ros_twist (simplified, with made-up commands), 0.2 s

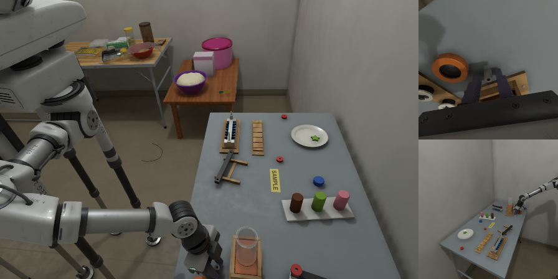R 721 -163 21, 31 0 -95, 0 100 0, 29. Base. Camera 859 -423 736, -31 69 -65, 94 34 -9

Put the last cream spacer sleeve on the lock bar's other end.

twist: {linear: {x: 0.000, y: 0.002, z: 0.000}, angular: {x: -0.01, y: 0.00, z: 0.00}}
gripper: {position: 0.000}
cmd_vel: {linear: {x: 0.000, y: 0.000}, angular: {z: 0.00}}
